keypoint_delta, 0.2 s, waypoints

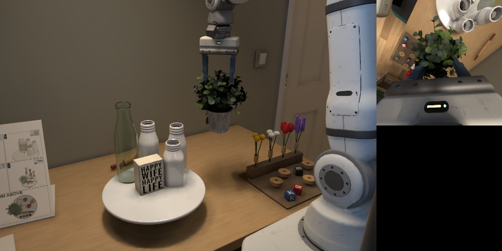R 93 200 909, 1 100 0, -96 1 27, 69. Base. Camera 591, 0 37 93, 100 0 0

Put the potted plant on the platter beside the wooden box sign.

R476478453487501494512500505 B500500500
